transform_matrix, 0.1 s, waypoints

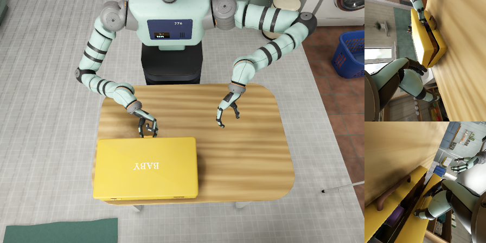R 547 -97 94, 91 0 -42, 0 100 0, 22, tips 12 15 105, 12 61 105, 5 38 52. L 517 227 167, 55 29 -79, -46 89 0, 61, tips 13 -2 105, 18 -76 106, 3 -76 105. Base. Camera 937 28 981, -46 2 -89, 2 100 1
right matrix: -0.417 0.000 0.909 0.547 0.003 1.000 0.001 -0.097 -0.909 0.003 -0.417 0.094; gripper: 0.022; thumb: 0.012 0.015 0.105; index: 0.012 0.061 0.105; middle: 0.005 0.038 0.052
left matrix: -0.699 -0.463 0.546 0.517 -0.362 0.887 0.289 0.227 -0.617 0.004 -0.787 0.167; gripper: 0.061; thumb: 0.013 -0.002 0.105; index: 0.018 -0.076 0.106; middle: 0.003 -0.076 0.105
base: 0.000 0.000 0.000

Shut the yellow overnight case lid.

right matrix: -0.417 0.001 0.909 0.545 0.003 1.000 0.001 -0.097 -0.909 0.003 -0.417 0.090; gripper: 0.007; thumb: 0.013 0.036 0.100; index: 0.015 0.041 0.099; middle: 0.005 0.037 0.053
left matrix: -0.698 -0.463 0.546 0.517 -0.362 0.887 0.288 0.228 -0.617 0.004 -0.787 0.167
base: 0.000 0.001 0.000
